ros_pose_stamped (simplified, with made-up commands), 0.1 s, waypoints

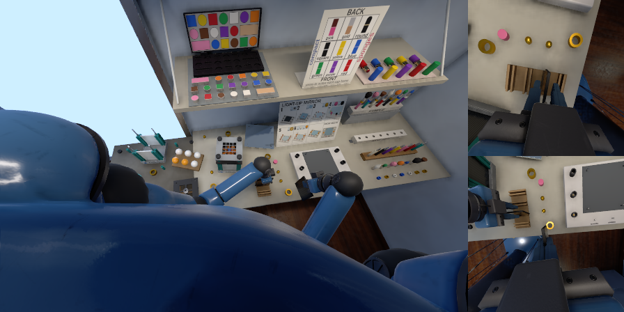R 367 -235 272, 25 15 -96, 49 -87 0, 5. L 402 -83 111, 12 -26 -96, -91 -41 0, 24. Base. Camera 91 17 935, 43 12 -89, 28 -96 0
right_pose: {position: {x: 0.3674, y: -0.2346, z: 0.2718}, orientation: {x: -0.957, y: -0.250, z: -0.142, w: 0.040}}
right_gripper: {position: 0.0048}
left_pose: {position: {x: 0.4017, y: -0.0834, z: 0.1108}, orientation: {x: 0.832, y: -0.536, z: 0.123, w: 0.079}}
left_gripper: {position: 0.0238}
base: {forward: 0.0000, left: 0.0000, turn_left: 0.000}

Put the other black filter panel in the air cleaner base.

right_pose: {position: {x: 0.3674, y: -0.2336, z: 0.2710}, orientation: {x: -0.956, y: -0.252, z: -0.143, w: 0.041}}
right_gripper: {position: 0.0000}
left_pose: {position: {x: 0.4015, y: -0.0837, z: 0.1078}, orientation: {x: 0.827, y: -0.543, z: 0.124, w: 0.077}}
base: {forward: 0.0001, left: -0.0008, turn_left: 0.000}
